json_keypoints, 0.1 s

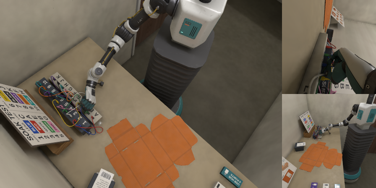R 545 -399 878, 81 -38 -44, 50 85 19, 0, tips 17 37 106, 19 53 108, 6 43 74, -10 40 66, -22 39 60. Base. Camera 821 -30 2041, -41 -7 -91, -39 91 11
{"arm": {"points": [447.0, -354.0, 931.5, 539.7, -407.5, 876.1, 549.6, -390.5, 880.0], "thumb": [16.9, 37.4, 106.2], "index": [18.9, 53.0, 108.2], "middle": [6.4, 43.5, 73.9], "ring": [-10.1, 40.2, 66.0], "little": [-21.6, 38.9, 59.7]}, "base": [0.0, 0.0, 0.000]}

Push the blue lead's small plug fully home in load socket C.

{"arm": {"points": [447.0, -354.2, 931.0, 539.6, -407.7, 875.6, 549.7, -390.5, 879.5], "thumb": [18.9, 47.4, 101.2], "index": [20.9, 44.0, 102.2], "middle": [6.4, 43.4, 71.1], "ring": [-10.1, 40.2, 63.3], "little": [-20.5, 38.9, 57.0]}, "base": [-0.1, 0.0, 0.000]}
